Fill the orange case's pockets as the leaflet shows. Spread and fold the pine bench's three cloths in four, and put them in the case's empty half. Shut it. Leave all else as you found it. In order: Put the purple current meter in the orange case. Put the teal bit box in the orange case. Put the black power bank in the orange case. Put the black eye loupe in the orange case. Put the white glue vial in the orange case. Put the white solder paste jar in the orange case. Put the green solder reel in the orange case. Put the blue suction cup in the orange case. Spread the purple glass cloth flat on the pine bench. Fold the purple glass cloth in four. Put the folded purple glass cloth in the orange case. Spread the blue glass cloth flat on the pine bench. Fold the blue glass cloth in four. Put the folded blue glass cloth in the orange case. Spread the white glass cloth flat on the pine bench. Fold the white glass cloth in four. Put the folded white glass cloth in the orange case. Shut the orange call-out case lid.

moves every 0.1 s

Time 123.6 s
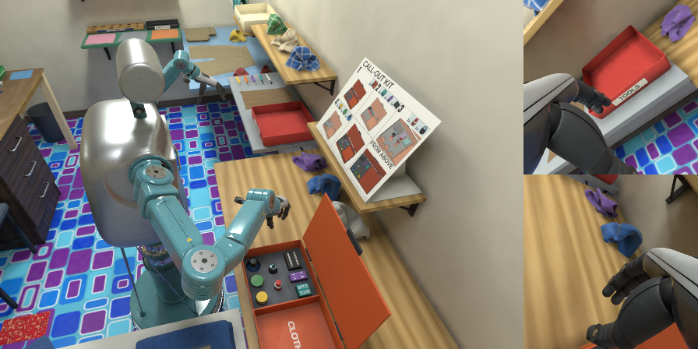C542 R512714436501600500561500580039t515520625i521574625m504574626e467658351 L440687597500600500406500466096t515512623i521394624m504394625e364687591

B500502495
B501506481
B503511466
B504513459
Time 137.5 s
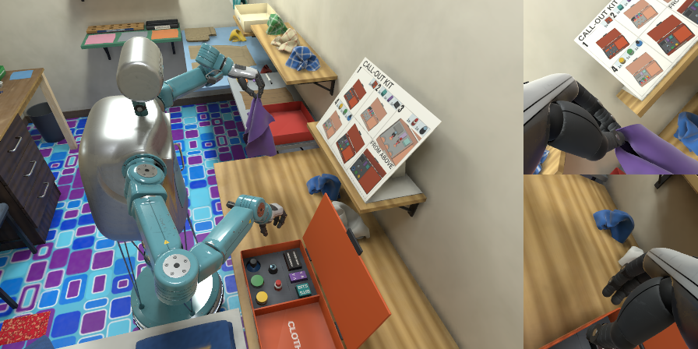C542 R507714428501600500569500572039t515520625i521574625m504574626e453658348 L495645528537593501407537499000t515456622i517444625m504449624e444650588

hold
hold
hold
hold
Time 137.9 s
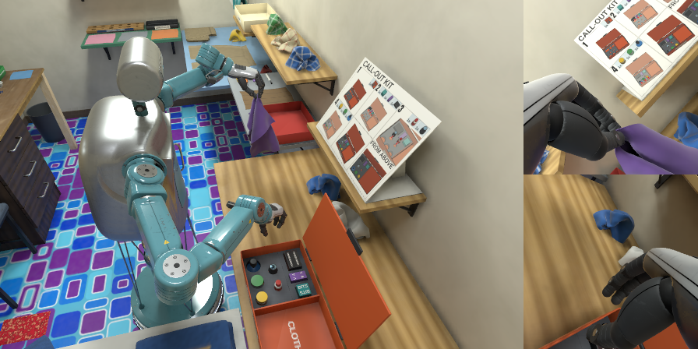C542 R507714428501600500569500572039t515520625i521574625m504574626e453658349 L495645528537593501407537500000t515456622i517444625m504449624e444650588

hold
hold
hold
hold
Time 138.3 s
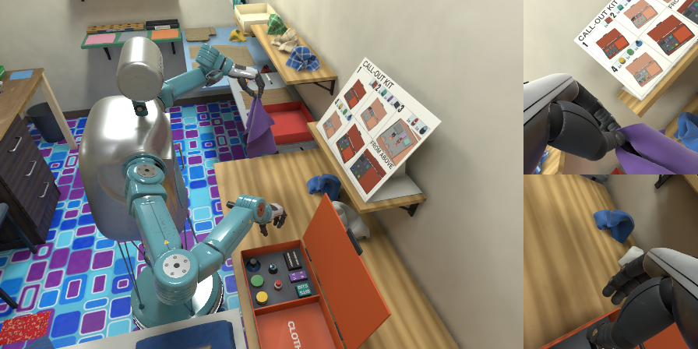C542 R507714428501600500569500572039t515520625i521574625m504574626e453658348 L495645528537593501407537500000t515456622i517444625m504449624e444650588

hold
hold
hold
hold
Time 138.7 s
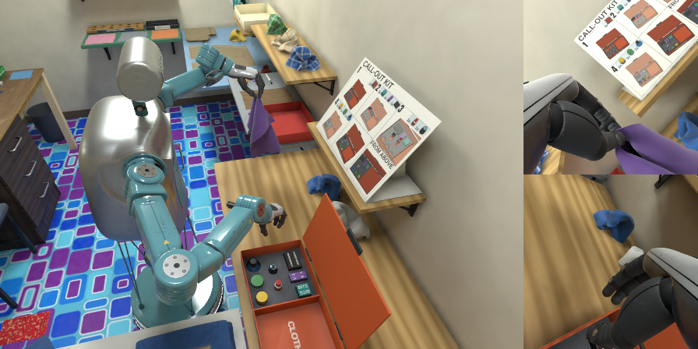C542 R507714428501600500569500572039t515520625i521574625m504574626e453658348 L495645528537593501407537500000t515456622i517444625m504449624e444650588

hold
hold
hold
hold
